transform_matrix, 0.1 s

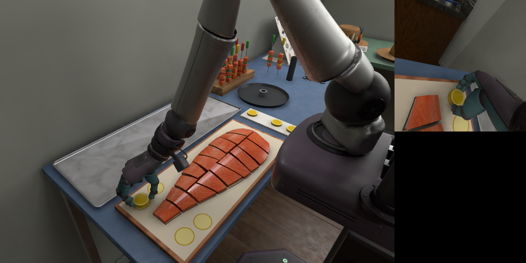R 413 317 36, 1 2 -100, 52 85 2, 39, tips 15 19 125, 23 73 126, 7 74 126, -10 41 59, -21 40 54. Base. Camera 21 580 571, 51 -64 -57, -77 -63 2
matrix: -0.855 0.519 0.007 0.413 0.519 0.854 0.020 0.317 0.004 0.021 -1.000 0.036; gripper: 0.039; thumb: 0.015 0.019 0.125; index: 0.023 0.073 0.126; middle: 0.007 0.074 0.126; ring: -0.010 0.041 0.059; little: -0.021 0.040 0.054
base: 0.000 0.000 0.000

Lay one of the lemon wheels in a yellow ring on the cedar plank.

matrix: -0.845 0.534 0.013 0.417 0.534 0.845 0.013 0.309 -0.004 0.018 -1.000 0.066; gripper: 0.048; thumb: 0.015 0.014 0.125; index: 0.023 0.079 0.126; middle: 0.007 0.080 0.126
